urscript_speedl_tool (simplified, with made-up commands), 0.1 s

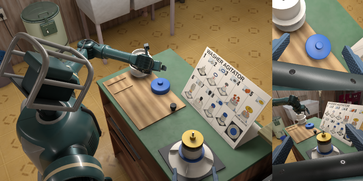R 117 865 480, 8 6 99, 99 -11 -7, 110. L 10 1007 1161, 22 72 66, 95 0 -31, 110. Base. Camera 1202, -6 71 70, 100 8 0

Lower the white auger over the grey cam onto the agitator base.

right: speedl(in_tool([0.000, 0.000, 0.000, 0.00, 0.00, 0.00]), a=5)
right: rq_move(0)
left: speedl(in_tool([0.083, -0.092, 0.083, 0.50, -0.02, -0.52]), a=5)
left: rq_move(0)
set_base([0.000, 0.000, 0.00])
